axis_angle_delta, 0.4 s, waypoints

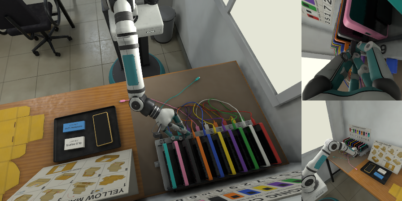R 812 175 911, 62 74 -25, -53 16 -83, 7, tips 0 -7 150, 20 -8 144, 9 -7 146, 15 5 144, 4 5 145. Base. Camera 921 6 1599, -39 5 -92, 18 98 -2

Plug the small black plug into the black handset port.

position: 0.4 -0.1 0.0; rotation: -0.29 0.82 0.50 0.4; gripper: 4.5; thumb: 0.0 2.9 -1.9; index: -2.4 0.9 -1.5; middle: -2.8 -1.9 -2.3; ring: 0.4 -3.1 -2.0; little: 2.8 0.4 -2.2
base: 0.0 0.0 0.0
